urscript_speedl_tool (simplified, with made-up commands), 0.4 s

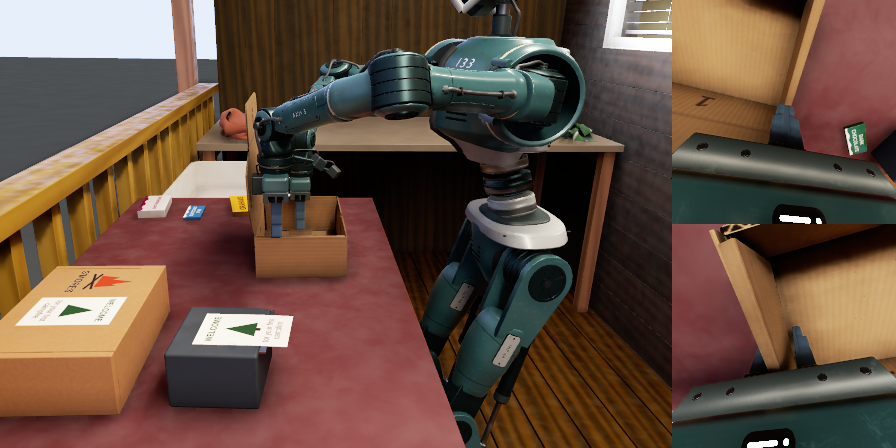R -82 452 1305, 0 100 -1, 6 -1 -100, 24. L -112 375 1034, -1 100 1, 8 2 -100, 0. Base. Camera 476, 0 33 94, 100 -1 0

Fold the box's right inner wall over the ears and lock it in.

right: speedl(in_tool([0.001, 0.000, -0.193, 0.01, -0.01, 0.00]), a=5)
right: rq_move(254)
left: speedl(in_tool([0.000, 0.000, 0.000, 0.00, 0.00, 0.00]), a=5)
left: rq_move(254)
set_base([0.000, 0.000, 0.000])
